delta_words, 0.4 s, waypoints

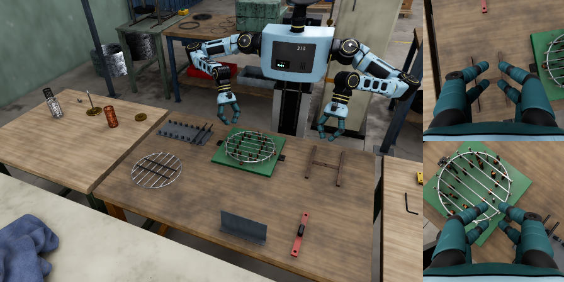R 45 755 1109, 15 83 -53, -97 0 -26, 15, tips 19 -16 131, 19 16 131, -19 16 131, -19 -16 131. L 411 706 902, -30 85 -43, -82 0 57, 14, tips 19 15 131, 19 -15 131, -19 -15 131, -19 15 131. Base. Camera 871, -3 61 79, 100 6 0

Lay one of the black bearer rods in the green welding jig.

R left 80 down 2 away 11 cw 27 close 1t500501500i500500500m500500500r500500500 L right 0 close 1t500500500i500500500m500500500r500499500 B500500500
